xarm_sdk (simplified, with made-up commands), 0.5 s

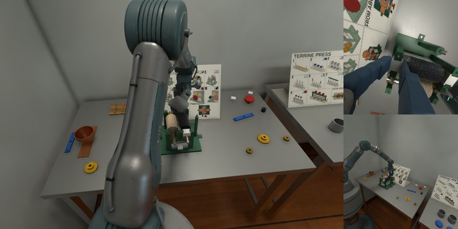R 579 -189 133, 0 3 -100, -100 0 0, 24. Base. Camera -79 -86 713, 74 -6 -67, -10 -100 -2
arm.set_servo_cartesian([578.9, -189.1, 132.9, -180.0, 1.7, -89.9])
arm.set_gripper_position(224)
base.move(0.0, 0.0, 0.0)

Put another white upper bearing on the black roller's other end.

arm.set_servo_cartesian([579.2, -189.3, 132.5, -180.0, 1.8, -89.9])
arm.set_gripper_position(320)
base.move(0.0, -0.1, 0.0)
